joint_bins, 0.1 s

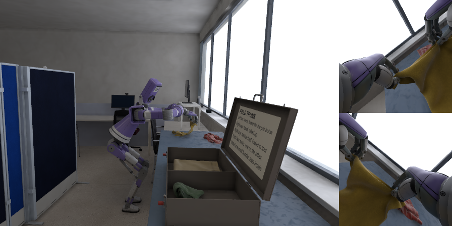R joints 131 35 -88 102 46 -62 64, 652 -34 157, 33 9 -94, 91 24 35, 0, tips 18 45 122, 23 60 126, 3 56 125, -13 51 122. L joints 113 47 -65 107 46 -68 49, 649 146 151, 32 -6 -94, -93 16 -33, 0, tips 18 -44 122, 26 -59 125, 3 -57 125, -12 -53 122. Torso joints 284. Base. Camera 337 -2341 543, 2 99 -12, 100 -2 3

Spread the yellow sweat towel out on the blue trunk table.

129 128 129 127 131 127 126 0 128 128 128 128 128 128 128 128 128 128 128 128 129 129 129 129 130 127 128 0 128 128 128 128 128 128 128 128 128 128 128 128 128 128 128 128
